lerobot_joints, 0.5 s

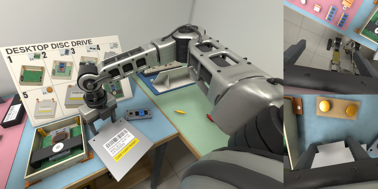R joints 99 37 -108 107 -87 76 -118, 420 -132 15, 0 0 -100, 12 -99 0, 72. L joints -21 134 42 107 132 -89 40, 371 253 256, 0 0 -100, 0 -100 0, 110. Torso joints 308. Head -40 38. Camera 106 -55 393, 60 -51 -62, -64 -77 0
{"right_j1.pos": 98.9, "right_j2.pos": 36.7, "right_j3.pos": -108.1, "right_j4.pos": 106.7, "right_j5.pos": -86.9, "right_j6.pos": 75.7, "right_j7.pos": -118.1, "right_grip.pos": 66, "left_j1.pos": -21.3, "left_j2.pos": 133.7, "left_j3.pos": 41.6, "left_j4.pos": 106.8, "left_j5.pos": 131.8, "left_j6.pos": -89.0, "left_j7.pos": 40.5, "left_grip.pos": 100, "t1.pos": 307.7, "pan.pos": -39.9, "tilt.pos": 38.0}

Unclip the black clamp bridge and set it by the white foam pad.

{"right_j1.pos": 105.8, "right_j2.pos": 34.9, "right_j3.pos": -104.0, "right_j4.pos": 106.0, "right_j5.pos": -79.0, "right_j6.pos": 81.9, "right_j7.pos": -109.2, "right_grip.pos": 61, "left_j1.pos": -21.3, "left_j2.pos": 133.7, "left_j3.pos": 41.6, "left_j4.pos": 106.7, "left_j5.pos": 131.8, "left_j6.pos": -89.1, "left_j7.pos": 40.4, "left_grip.pos": 100, "t1.pos": 307.4, "pan.pos": -39.8, "tilt.pos": 38.1}
